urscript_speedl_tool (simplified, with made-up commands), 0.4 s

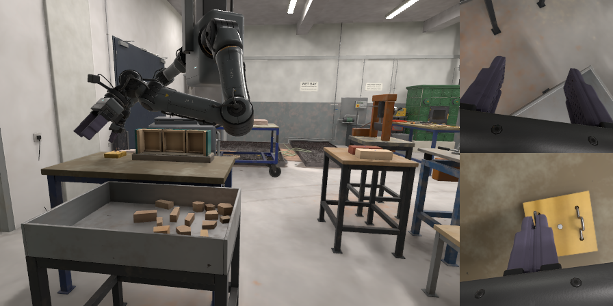R -786 244 1706, -47 88 6, 13 0 99, 3. L -423 85 747, -52 70 -49, -69 0 73, 68. Base. Camera 1141, 0 18 98, 100 -1 0

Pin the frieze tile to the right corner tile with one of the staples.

right: speedl(in_tool([-0.020, 0.006, -0.089, 0.00, 0.00, 0.00]), a=5)
right: rq_move(254)
left: speedl(in_tool([0.000, 0.000, 0.000, 0.00, 0.00, 0.00]), a=5)
left: rq_move(70)
set_base([0.000, 0.000, 0.000])
